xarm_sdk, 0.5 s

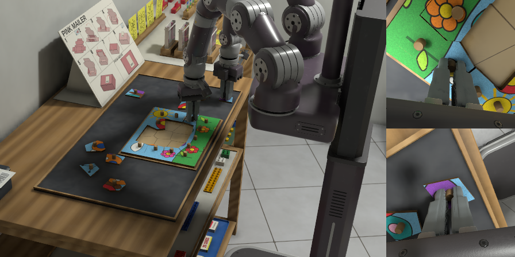R 313 -306 28, -1 1 -100, -97 26 1, 10. L 375 -101 32, 0 0 -100, 81 58 0, 10. Base. Camera -156 1605 1041, 25 -82 -51, -95 -32 4
right.set_servo_cartesian([313.4, -306.4, 27.7, 179.6, 0.3, -105.2])
right.set_gripper_position(94)
left.set_servo_cartesian([375.1, -100.5, 32.4, 179.9, 0.1, 125.7])
left.set_gripper_position(94)
base.move(0.0, 0.0, 0.0)

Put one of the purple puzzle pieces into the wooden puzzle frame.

right.set_servo_cartesian([313.4, -306.8, 59.6, 179.7, 0.3, -105.2])
right.set_gripper_position(3)
left.set_servo_cartesian([375.1, -100.5, 31.8, 179.7, 0.1, 125.7])
left.set_gripper_position(3)
base.move(0.1, 0.1, 0.0)
